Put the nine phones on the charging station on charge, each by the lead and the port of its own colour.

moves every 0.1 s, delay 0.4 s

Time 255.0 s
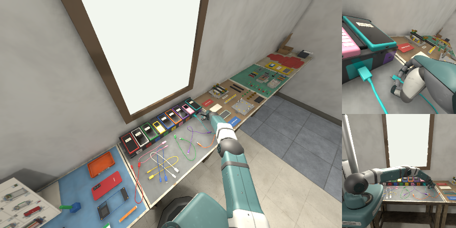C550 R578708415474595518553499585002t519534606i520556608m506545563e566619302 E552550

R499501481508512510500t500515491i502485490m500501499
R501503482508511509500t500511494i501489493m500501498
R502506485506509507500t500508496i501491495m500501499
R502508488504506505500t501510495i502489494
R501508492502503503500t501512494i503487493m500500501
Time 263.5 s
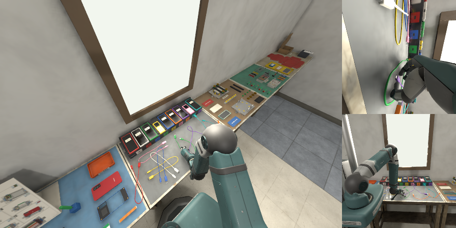C550 R536706337541571558421495562012t516528606i517565608m506544574e538580294 E552550

R500504500t501498500i500495500
R501506500i500495500
R501507499i500495500
Rt501498501
R501508498
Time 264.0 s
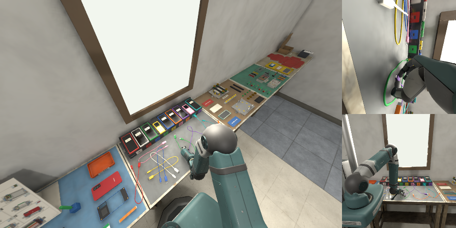C550 R535706337541570558421494562005t516532606i518559608m506544574e538580294 E552550

Ri500495501
R502509498
Rt501500500i500499500
Rt501503500i500497499m500500498
R502508498t502506499i501495498m500500497
Rt502505499i501494498m500500497
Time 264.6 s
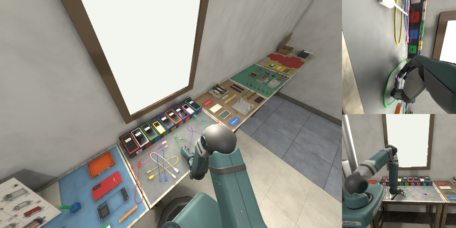C550 R535706338540570559422494562006t516529606i518557608m506544574e538580294 E552550

R502508498t502504499m500500497
Ri501494498m500500497
Ri501493498m500500497
hold
Rt501502499m500500497
Rt502508496i502488495m500500497
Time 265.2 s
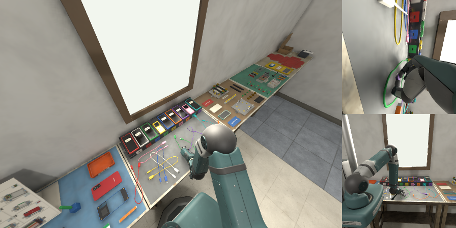C550 R535707338540570558422494562002t517534605i519558607m507544571e538580294 E552550

Rt503514492i504482490m500500497
Rt503516491i504481489m500500497
Ri504480488m500501498
Rt503517490m500501498
hold
R500500501500500500500
